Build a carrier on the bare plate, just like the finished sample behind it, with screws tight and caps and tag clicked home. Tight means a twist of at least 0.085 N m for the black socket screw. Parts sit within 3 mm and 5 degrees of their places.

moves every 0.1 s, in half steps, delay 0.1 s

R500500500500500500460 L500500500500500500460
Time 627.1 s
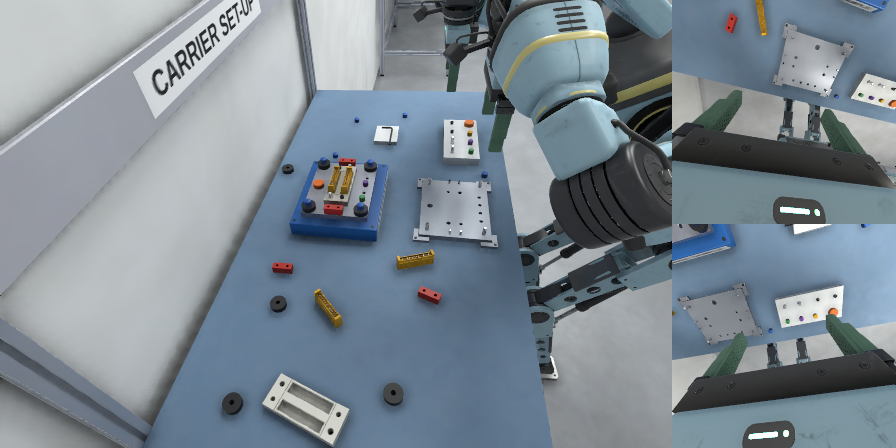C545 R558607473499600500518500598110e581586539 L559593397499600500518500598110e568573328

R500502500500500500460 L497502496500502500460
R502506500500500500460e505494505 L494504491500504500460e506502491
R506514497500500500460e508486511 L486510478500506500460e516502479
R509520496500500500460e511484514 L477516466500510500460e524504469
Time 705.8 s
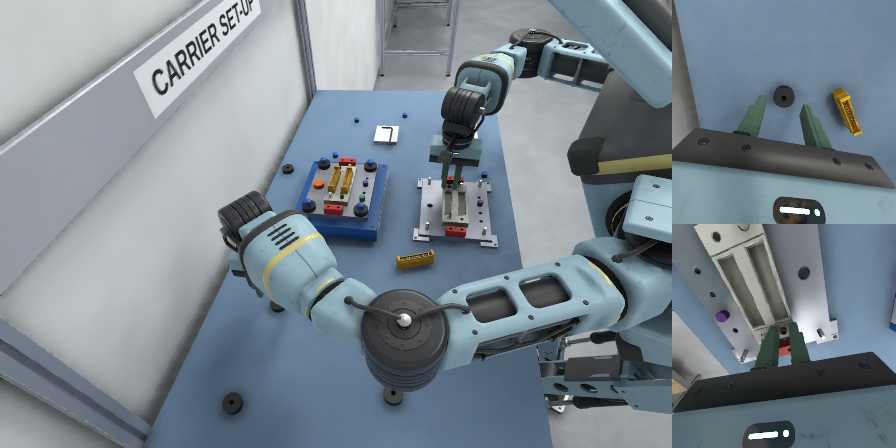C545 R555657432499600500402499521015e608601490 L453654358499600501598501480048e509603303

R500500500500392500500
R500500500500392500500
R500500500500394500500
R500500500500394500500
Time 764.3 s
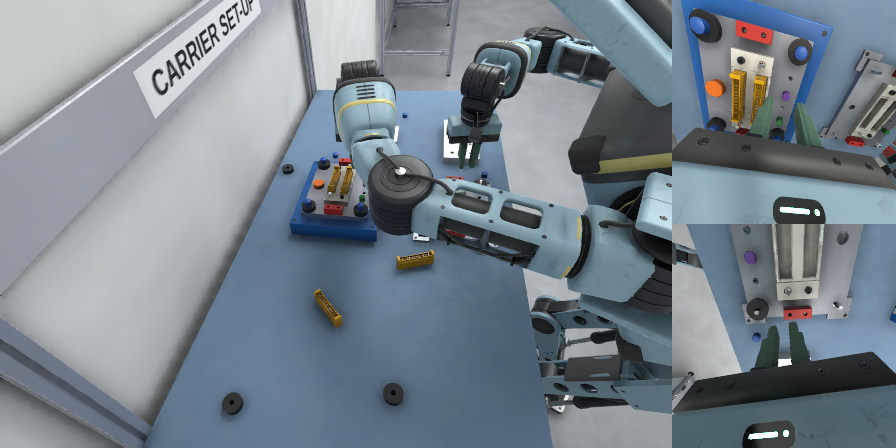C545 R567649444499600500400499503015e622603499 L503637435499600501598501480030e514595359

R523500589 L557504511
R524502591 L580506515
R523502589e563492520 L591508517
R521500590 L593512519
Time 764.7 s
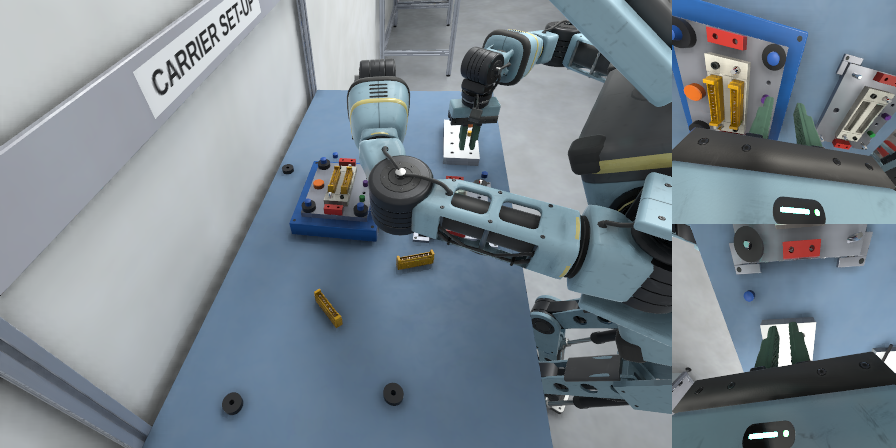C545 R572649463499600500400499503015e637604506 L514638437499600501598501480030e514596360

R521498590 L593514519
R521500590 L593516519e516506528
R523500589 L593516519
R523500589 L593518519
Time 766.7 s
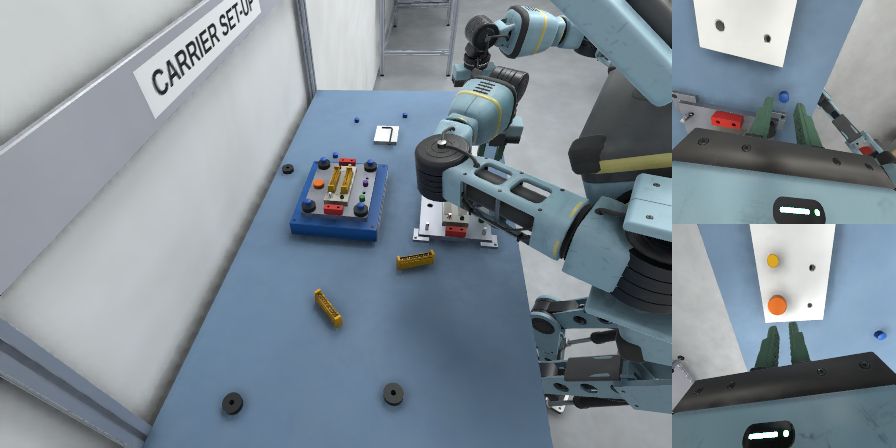C545 R584649511499600500400499503015e661602510 L584655450500600501598500480030e537606388

L500530500
L500528500
L500522500
L500514500
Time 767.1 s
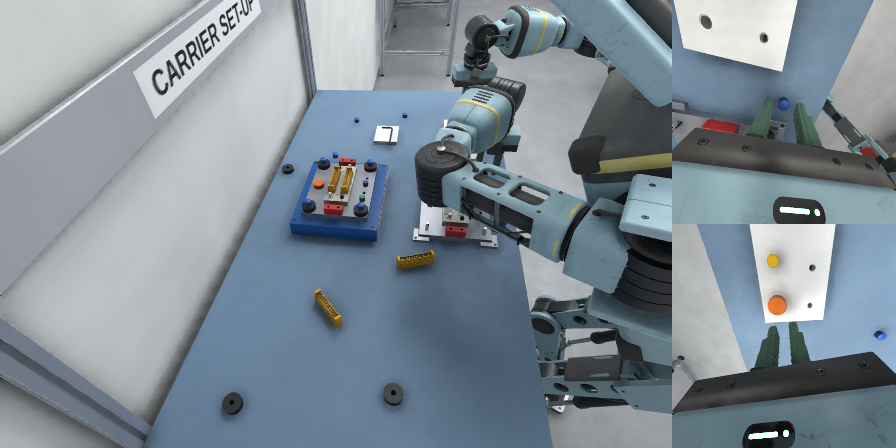C545 R584649511499600500400499503015e661602510 L584661450500600501598500480030e537610388

L500508500
L500504500
hold
hold
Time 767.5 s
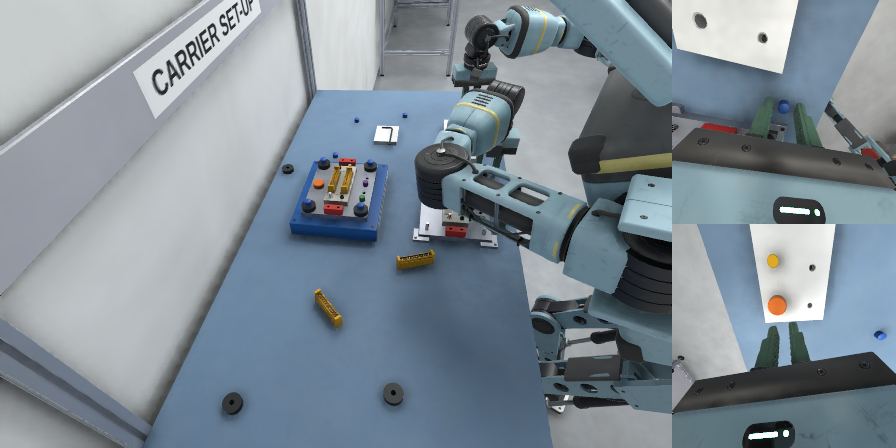C545 R584649511499600500400499503015e661602510 L584663450500600501598500480030e537611388

hold
L500500500500500500470
hold
hold
hold
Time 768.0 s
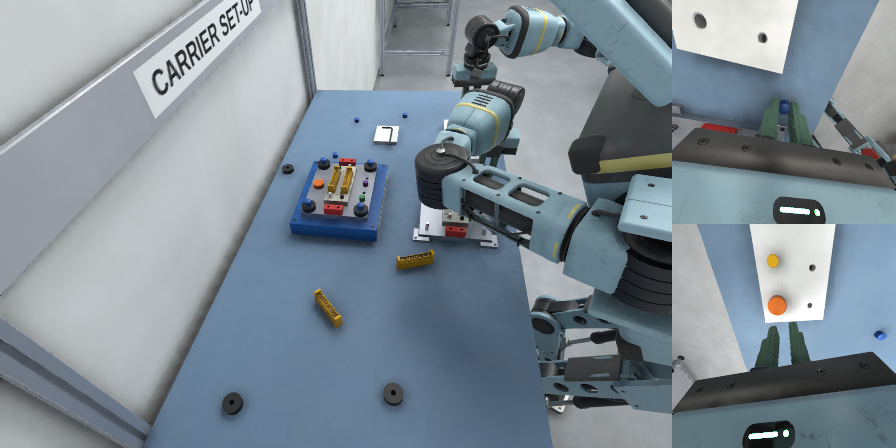C545 R584649511499600500400499503015e661602510 L584663450500600501598500480015e537611388

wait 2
L500492500
L500478500
L494464491
L487456474e477472484
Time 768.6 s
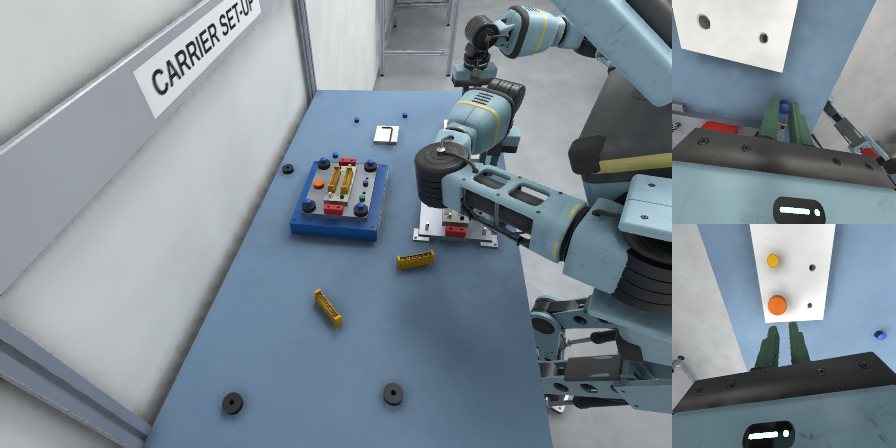C545 R584649511499600500400499503015e661602510 L584661450500600501598500480015e537610388

L477460456
L470474441
L473488444
L482496461
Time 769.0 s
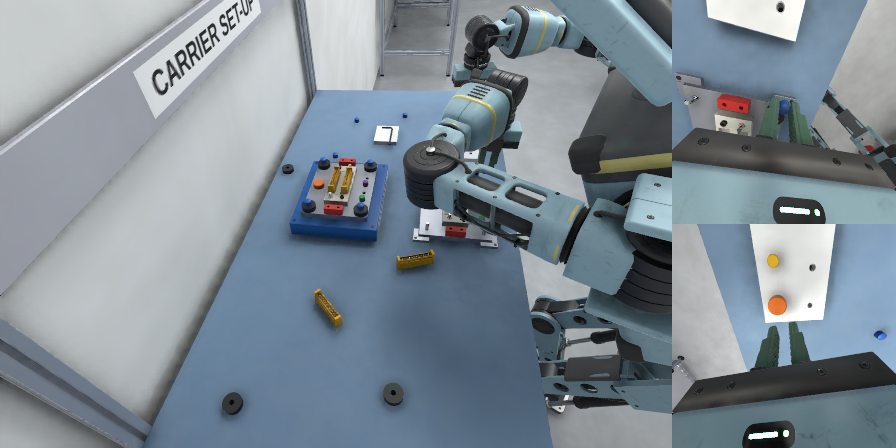C545 R584649511499600500400499503015e662602510 L579653441500600502598501480015e530606382

L492500481
hold
hold
L500500500
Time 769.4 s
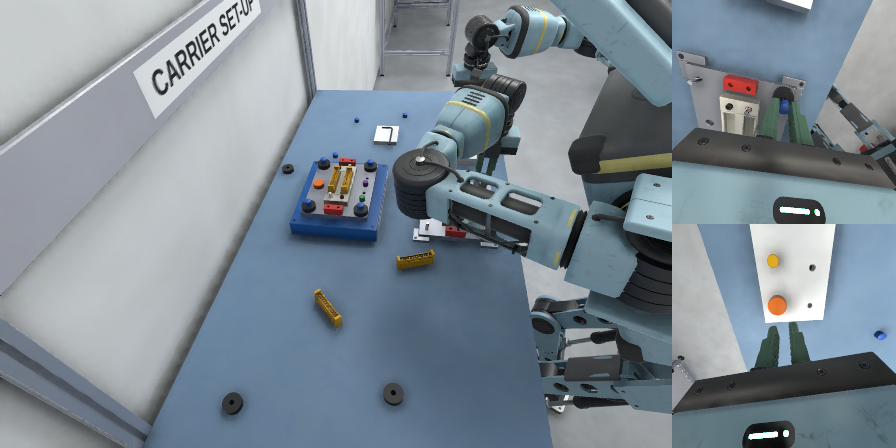C545 R584649511499600500400499503015e662602510 L577652436500600501598500480015e526606377

hold
L498502500
L498508500
L498512500
L500512500
L500510500
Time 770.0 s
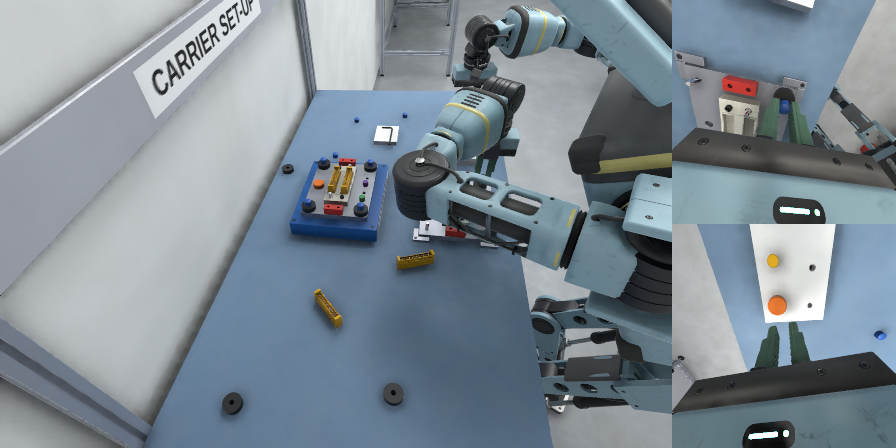C545 R584649511499600500400499503015e661602510 L576654436500600501598500480015e526607377

L500512500
L500512500
L500512500
L500512500
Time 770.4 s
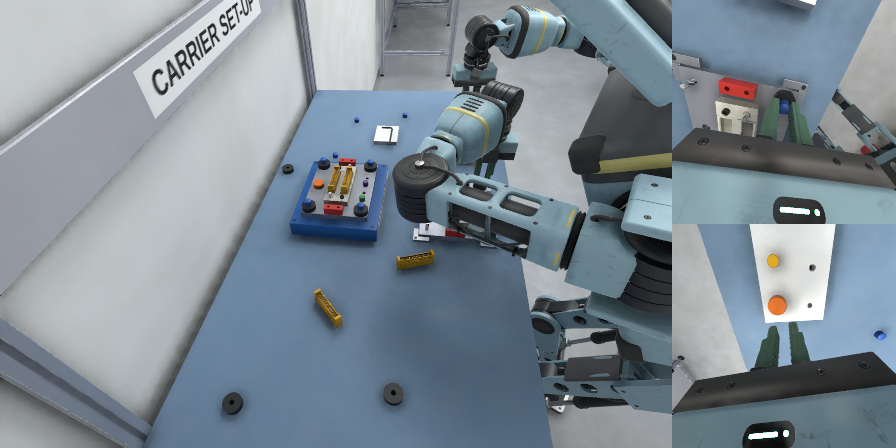C545 R584649511499600500400499503015e661602510 L576656436500600501598500480015e526608377

L500516500500500502500
hold
hold
L500506500
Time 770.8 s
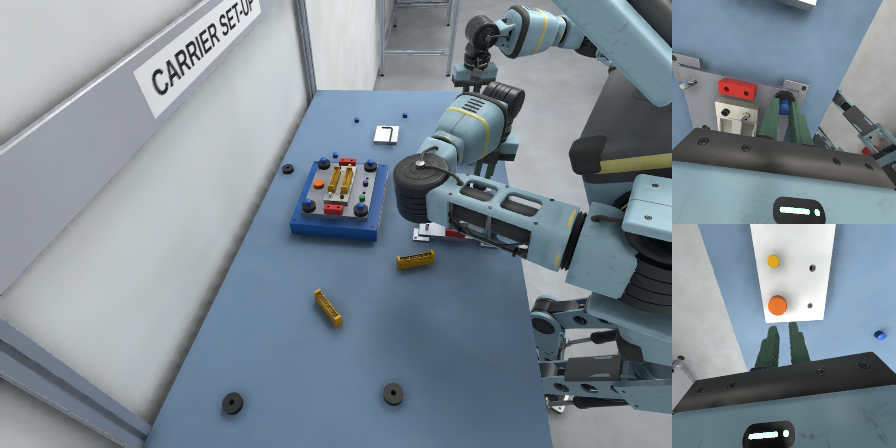C545 R584649510499600500400499503015e661602510 L576656436499600502598501480015e526608377

L500498500500500500500
hold
hold
R500500500500500500524 L498496500500500502533
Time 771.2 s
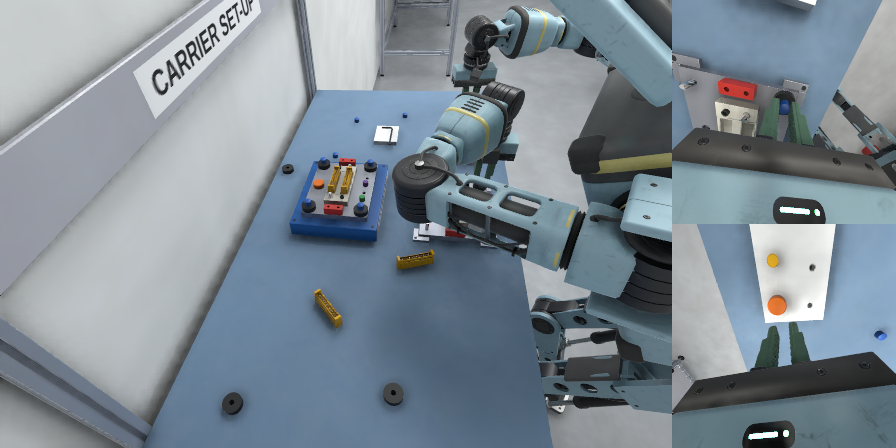C545 R584649511500600500400499503015e661602510 L576656436499600502598501480015e526608377

R500500500
hold
hold
hold
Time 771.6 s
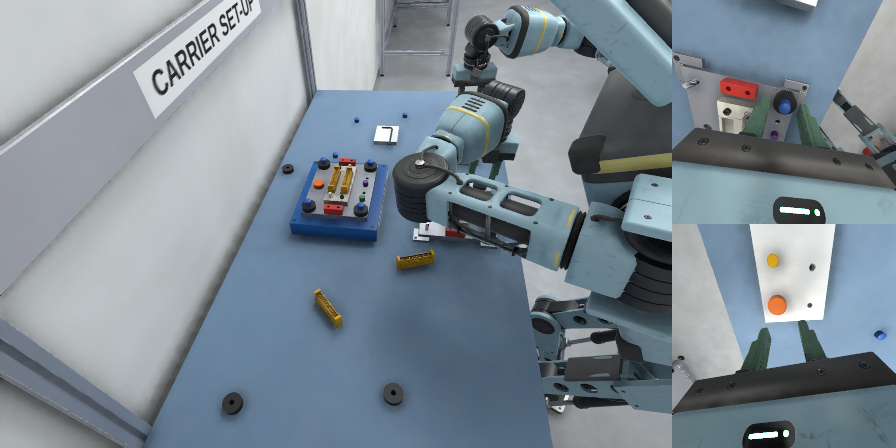C545 R584649511499600500400499503039e661602510 L576656436498600502598502480046e526608377

hold
R500500498
R500504492 L500494500
R503508483 L500484498
R506514476 L490476490
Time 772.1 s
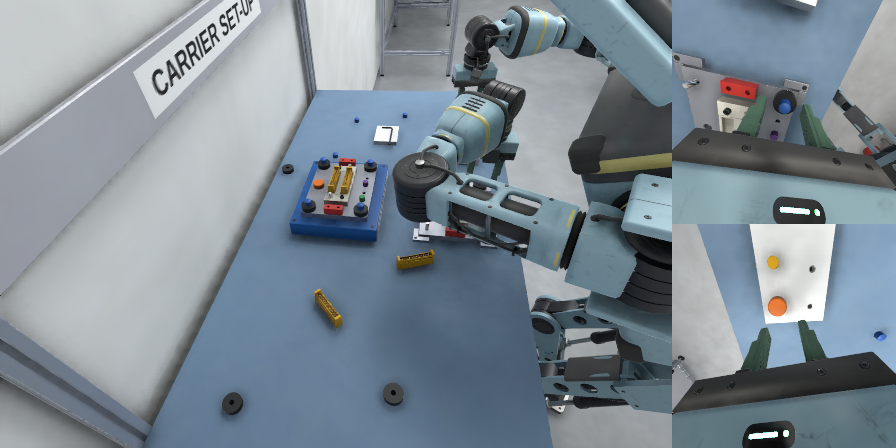C545 R584650510499600500400499503039e661602510 L576655436498600502598502480048e526608377

R507518472 L475472478
R506514476 L453474458500502500500e462480452
R502508487 L435476439
R501504494 L423480427500502498500
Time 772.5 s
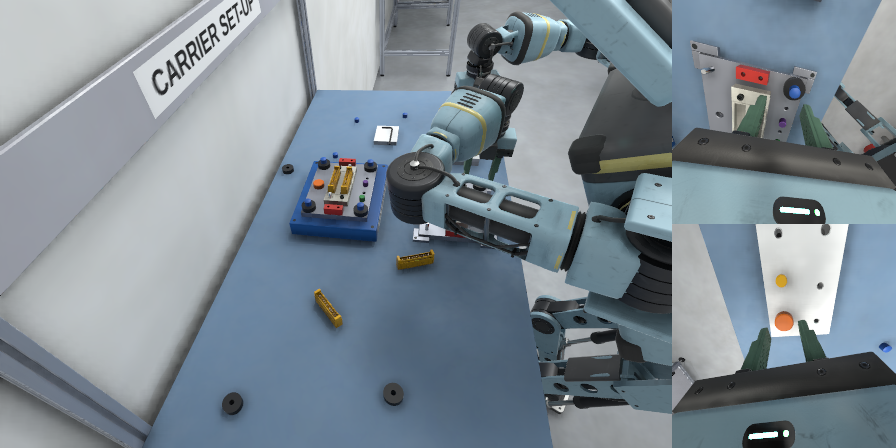C545 R585653505499600500400499503039e663603510 L571650431498600502598502479048e522604372

L422484425500504498500
R500500500 L423488427
L423492427498502500500
L420496426498504500500
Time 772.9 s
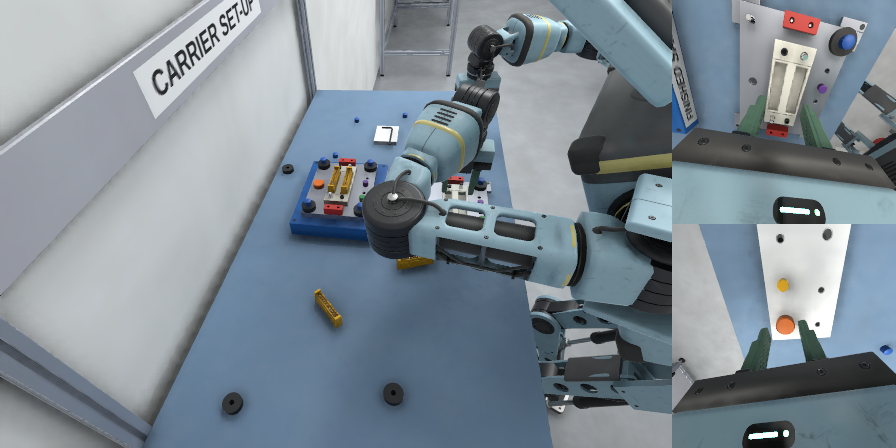C545 R585653504499600500400499503039e663603510 L554646415499600503597501477048e511603351

L420496426e480494396
L422498425498502500500e488492398
L422500425498502500500e494496395
L420500426500504500500
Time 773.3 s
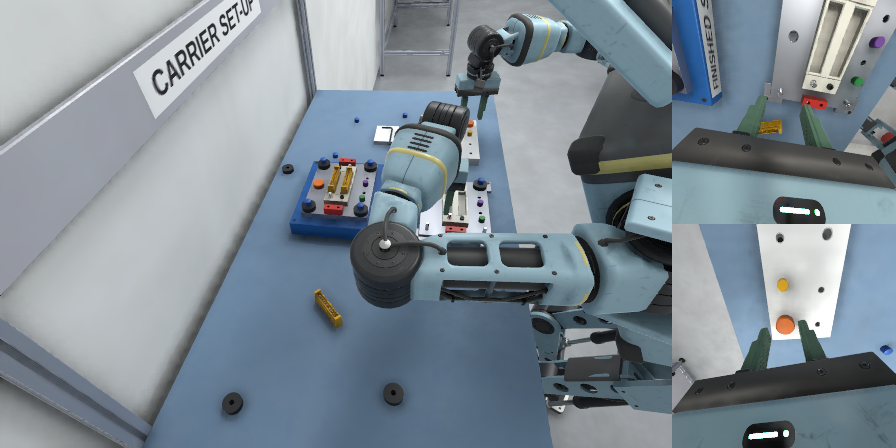C545 R585653504499600500400499503039e663603510 L537645400499600502597502475048e506603329

L420502426
L420500426498502500500
L420502426498502500500
L420504426
